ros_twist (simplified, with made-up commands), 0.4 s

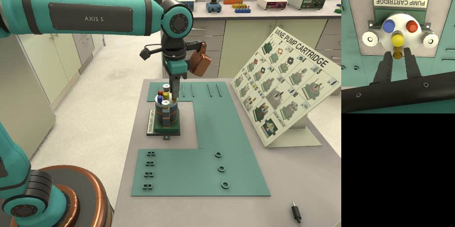R 614 158 134, 0 0 -100, -26 97 0, 23. Camera 609 -406 496, -1 78 -63, 100 0 -1

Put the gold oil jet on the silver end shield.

twist: {linear: {x: -0.086, y: 0.001, z: 0.179}, angular: {x: 0.00, y: 0.00, z: 0.00}}
gripper: {position: 0.074}
